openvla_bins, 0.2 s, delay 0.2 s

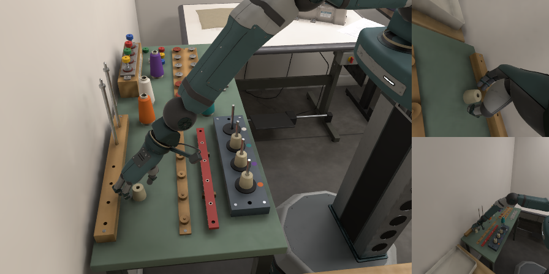R -170 127 820, -16 58 80, -78 41 -46, 49, tips 15 15 124, 22 79 125, 4 79 125. Base. Camera 1513, 0 -74 -67

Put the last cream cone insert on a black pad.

128 128 128 128 128 128 106 128 133 128 128 125 128 128 125 128 128 128 128
